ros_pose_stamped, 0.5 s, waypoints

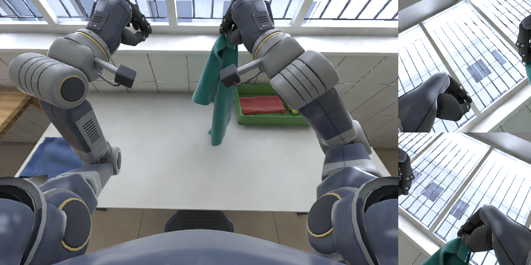R 506 -65 1312, 78 29 -56, 52 19 83, 0, tips 12 46 122, 21 48 125, 2 51 127, -13 47 121, -27 49 109. L 507 132 1312, 78 -28 -56, -52 19 -83, 0, tips 13 -41 123, 22 -50 125, 4 -50 125, -13 -51 122, -28 -53 110. Base. Head 0 58. Camera 103 0 1485, 53 0 -85, 0 -100 0
right_pose: {position: {x: 0.5064, y: -0.0646, z: 1.3118}, orientation: {x: 0.507, y: 0.722, z: 0.386, w: 0.269}}
right_gripper: {position: 0.0000}
right_thumb: {thumb_x: 0.0124, thumb_y: 0.0455, thumb_z: 0.1222}
right_index: {index_x: 0.0211, index_y: 0.0478, index_z: 0.1247}
right_middle: {middle_x: 0.0015, middle_y: 0.0509, middle_z: 0.1267}
right_ring: {ring_x: -0.0129, ring_y: 0.0471, ring_z: 0.1212}
right_little: {little_x: -0.0272, little_y: 0.0486, little_z: 0.1094}
left_pose: {position: {x: 0.5068, y: 0.1324, z: 1.3119}, orientation: {x: -0.506, y: 0.723, z: -0.385, w: 0.271}}
left_gripper: {position: 0.0000}
left_thumb: {thumb_x: 0.0135, thumb_y: -0.0413, thumb_z: 0.1233}
left_index: {index_x: 0.0217, index_y: -0.0499, index_z: 0.1253}
left_middle: {middle_x: 0.0036, middle_y: -0.0501, middle_z: 0.1253}
left_ring: {ring_x: -0.0127, ring_y: -0.0507, ring_z: 0.1216}
left_little: {little_x: -0.0279, little_y: -0.0526, little_z: 0.1096}
base: {forward: 0.0000, left: 0.0000, turn_left: 0.000}
head: {pan: 0.000, tilt: 1.011}

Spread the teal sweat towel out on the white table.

right_pose: {position: {x: 0.5063, y: -0.0646, z: 1.3119}, orientation: {x: 0.507, y: 0.722, z: 0.386, w: 0.269}}
right_thumb: {thumb_x: 0.0192, thumb_y: 0.0707, thumb_z: 0.1088}
right_index: {index_x: 0.0189, index_y: 0.0303, index_z: 0.1157}
right_middle: {middle_x: 0.0045, middle_y: 0.0406, middle_z: 0.1202}
right_ring: {ring_x: -0.0129, ring_y: 0.0469, ring_z: 0.1211}
left_pose: {position: {x: 0.5068, y: 0.1323, z: 1.3119}, orientation: {x: -0.506, y: 0.723, z: -0.385, w: 0.271}}
left_thumb: {thumb_x: 0.0150, thumb_y: -0.0430, thumb_z: 0.1228}
left_index: {index_x: 0.0207, index_y: -0.0479, index_z: 0.1243}
left_middle: {middle_x: 0.0038, middle_y: -0.0487, middle_z: 0.1245}
left_ring: {ring_x: -0.0127, ring_y: -0.0508, ring_z: 0.1216}
left_little: {little_x: -0.0278, little_y: -0.0527, little_z: 0.1096}
base: {forward: 0.0000, left: -0.0002, turn_left: 0.000}
